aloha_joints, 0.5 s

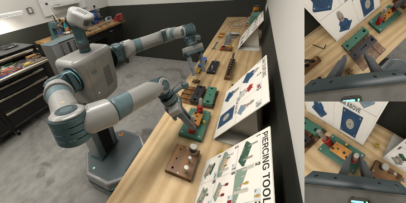R joints 103 34 -101 110 -109 63 57, 689 -80 69, 49 22 -84, 42 -91 0, 30. L joints 92 65 -74 112 -88 79 13, 618 328 129, 37 -27 -89, -57 -82 1, 71. Torso joints 594. Base. Camera 815 -636 629, -41 70 -59, 89 44 -10
[1.602, 1.135, -1.286, 1.957, -1.544, 1.387, 0.230, 0.55, 1.797, 0.591, -1.762, 1.912, -1.896, 1.106, 1.003, 0.24, 0.594, 0.000, 0.000, 0.000]

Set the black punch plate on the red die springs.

[1.603, 1.126, -1.288, 1.949, -1.537, 1.397, 0.208, 0.55, 1.807, 0.591, -1.756, 1.910, -1.880, 1.113, 0.996, 0.32, 0.594, 0.000, 0.000, 0.000]
